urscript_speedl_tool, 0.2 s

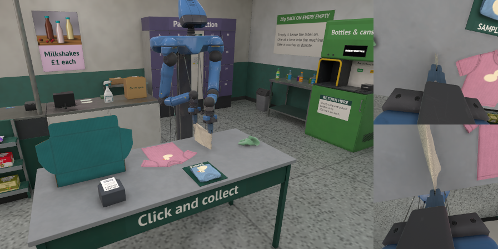R 64 670 1905, 5 99 -10, -89 0 -45, 2. L 172 669 1689, 6 99 -10, -89 1 -45, 2. Base. Camera 830, 0 34 94, 100 1 0

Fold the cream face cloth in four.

speedl(in_tool([-0.001, 0.024, 0.009, 0.00, 0.00, 0.00]), a=5) # right
rq_move(254) # right
speedl(in_tool([0.000, 0.023, 0.011, 0.00, 0.01, 0.00]), a=5) # left
rq_move(254) # left
set_base([0.000, 0.000, 0.00])
